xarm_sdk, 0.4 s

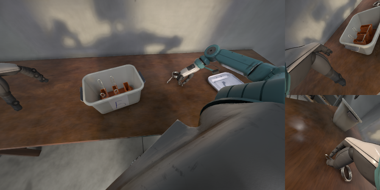R 334 -532 22, 1 2 -100, 56 83 2, 5, tips 15 33 124, 16 61 126, 7 44 74. L 565 112 236, 0 0 -100, -71 70 0, 96, tips 15 12 123, 21 -106 124, 4 -106 125. Base. Head -40 54. Camera 171 -47 491, 44 -38 -81, -65 -76 0
right.set_servo_cartesian([334.1, -532.1, 21.8, 179.0, -0.1, 145.7])
right.set_gripper_position(43)
right.move_thumb(14.7, 32.6, 124.1)
right.move_index(15.6, 61.4, 125.6)
right.move_middle(6.7, 43.5, 74.2)
left.set_servo_cartesian([564.7, 111.6, 236.2, -180.0, 0.0, -134.5])
left.set_gripper_position(850)
left.move_thumb(15.1, 12.0, 123.1)
left.move_index(21.2, -105.7, 124.2)
left.move_middle(4.1, -106.2, 125.3)
base.move(0.0, 0.0, 0.0)
head.move(-40.4, 54.3)

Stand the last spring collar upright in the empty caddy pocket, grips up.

right.set_servo_cartesian([334.1, -532.0, 18.4, 179.0, 0.0, 145.7])
right.set_gripper_position(0)
right.move_thumb(14.7, 36.6, 124.1)
right.move_index(15.6, 56.4, 125.6)
right.move_middle(6.6, 43.8, 73.5)
left.set_servo_cartesian([564.8, 111.6, 236.2, -180.0, 0.0, -134.5])
base.move(-0.1, -0.2, 0.0)
